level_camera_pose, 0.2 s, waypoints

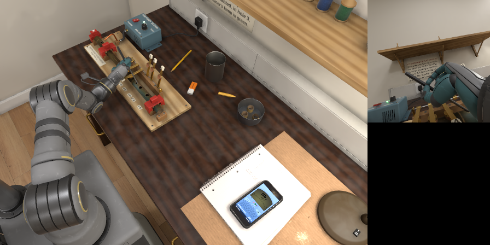R -223 772 809, 16 18 97, 82 -57 -3, 0, tips 14 30 91, 16 45 92, 6 37 53. Base. Camera 884, 0 83 56, 100 0 0
R444693452516518597582443497000t500500500i500500500m500500500 B500500500

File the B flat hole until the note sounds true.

R445694452516518597582443497000t501515492i504485487
